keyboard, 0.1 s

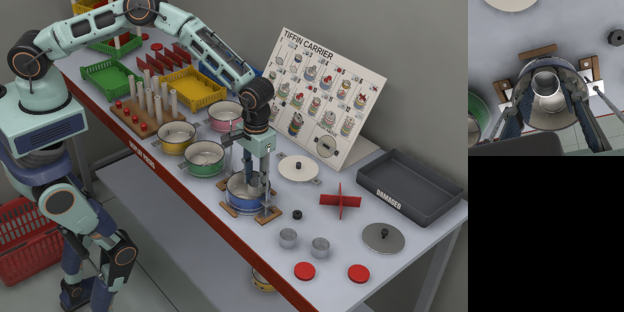R 55 954 1071, 1 100 0, 62 0 -78, 42. Base. Camera 1011, 0 63 78, 100 0 0

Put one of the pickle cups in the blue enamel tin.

> f1 x9
